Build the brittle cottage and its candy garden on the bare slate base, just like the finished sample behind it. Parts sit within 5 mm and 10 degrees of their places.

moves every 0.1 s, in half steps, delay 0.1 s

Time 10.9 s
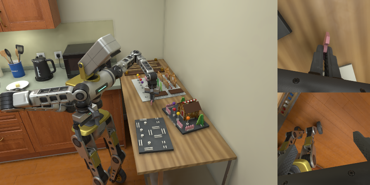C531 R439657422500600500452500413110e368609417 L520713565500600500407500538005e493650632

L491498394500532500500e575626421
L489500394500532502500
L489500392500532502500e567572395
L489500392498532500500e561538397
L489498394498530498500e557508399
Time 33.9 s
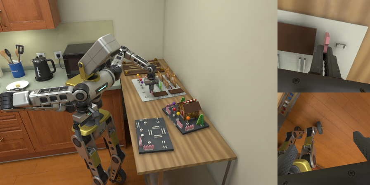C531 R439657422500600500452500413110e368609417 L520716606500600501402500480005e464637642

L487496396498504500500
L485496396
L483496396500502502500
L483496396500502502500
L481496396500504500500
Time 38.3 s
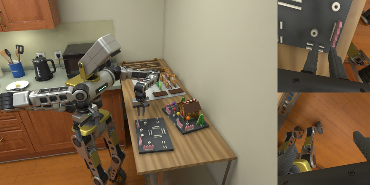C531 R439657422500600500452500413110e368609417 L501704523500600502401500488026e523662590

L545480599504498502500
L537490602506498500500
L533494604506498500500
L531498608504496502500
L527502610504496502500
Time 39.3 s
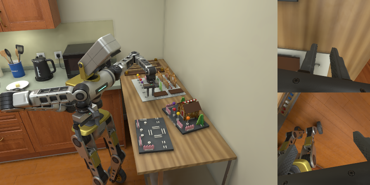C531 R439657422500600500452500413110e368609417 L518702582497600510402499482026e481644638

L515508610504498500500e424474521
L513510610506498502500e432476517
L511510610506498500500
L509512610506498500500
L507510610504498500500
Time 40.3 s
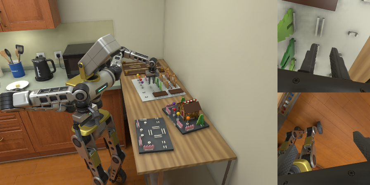C531 R439657422500600500452500413110e368609417 L522709643495598517403499478026e455635642

L495512610506498500500e496502500
L491514608506498500500e502508502
L487514608504498500500e504508502
L483514608504498500500e508510502
L481514606506498500500e512514502
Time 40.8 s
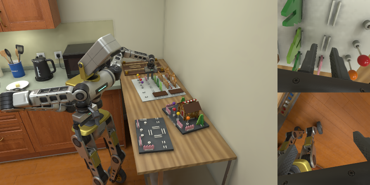C531 R439657422500600500452500413110e368609417 L519712674494598520403499475026e456637643

L475512596506498500500e510514502
L467510584504498502500e508514502
L469506558502498500500
L476504532
L486502514502500500500
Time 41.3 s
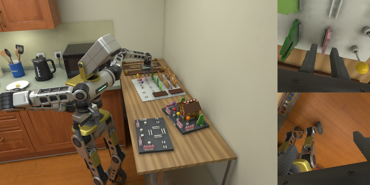C531 R439657422500600500452500413110e368609417 L511715693493597523404500473026e456640643

hold
hold
L500512500
L500526500
L502534500
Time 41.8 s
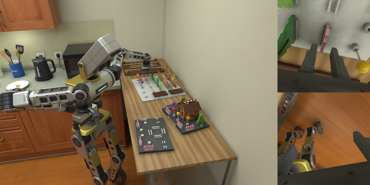C531 R439657422500600500452500413110e368609417 L510718694493597523404500474026e457641643

L502536500
L500526498
L500514498
L500506500
hold
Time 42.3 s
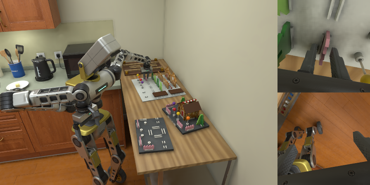C531 R439657422500600500452500413110e368609417 L511724693493597523404500474026e459643643

hold
L500498500500500500474
hold
L498500500
hold
hold
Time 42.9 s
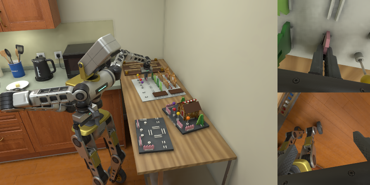C531 R439657422500600500452500413110e368609417 L510724693493597523404500474005e459643643

hold
L500484500
L500464500
L500440494500496500500e480480498
L500426482500492500500e474478498
L497432456500486500500
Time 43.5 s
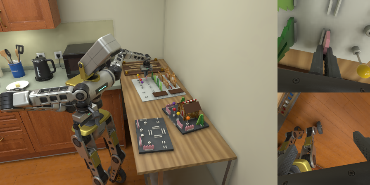C531 R439657422500600500452500413110e368609417 L510712692493597523404500471005e455639643

L495446428500480500500
L495462408500476500500
L493476398498474500500
L493488392498472500500e480482494
L493494392498472500500e488490496
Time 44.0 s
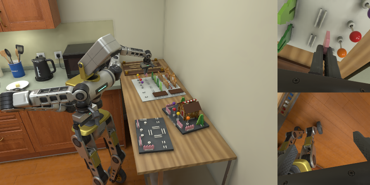C531 R439657422500600500452500413110e368609417 L509702670489597522412500453005e447630641

L495498390500474500500e496492498
L495502390500474500500e502496500
L495504390498472500500
L493506392498472502500
L493506392498474502500
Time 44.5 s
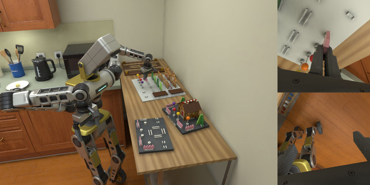C531 R439657422500600500452500413110e368609417 L507702640484597519427501432005e448629641

L495508390498474500500
L495508392500474500500e536516506
L495508392500474500500
L495510392498472500500
L493512394498472500500
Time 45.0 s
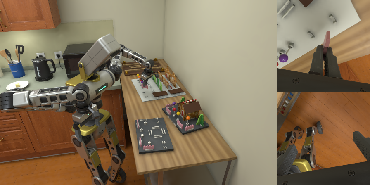C531 R439657422500600500452500413110e368609417 L506704610479597514445500416005e461632641

L495512394500474500500
L495512392500474500500
L495512392500472500500
L495512394500472500500
L495514394500472500500
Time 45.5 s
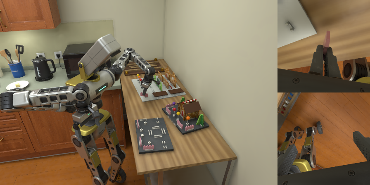C531 R439657422500600500452500413110e368609417 L504707581477597508468500405005e484643637

L495514392500474500500
L495514392500474500500
L495516394500472498500e581554429
L495516394498472498500
L497516394498474500500
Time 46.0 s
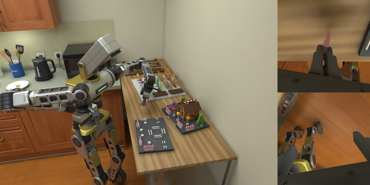C531 R439657422500600500452500413110e368609417 L503711551476597503492501400005e507659619

L495518400500476500500
L497518412500480500500
L497516438498486500500
L498514464
L498508484500498498500
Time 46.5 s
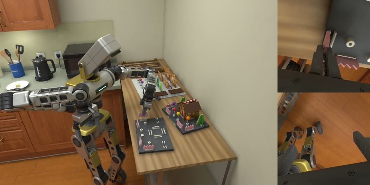C531 R439657422500600500452500413110e368609417 L502716528475597498510500401005e517668601

L500502496
L500500500500500500500
hold
hold
L500506500
L500512500498500500500
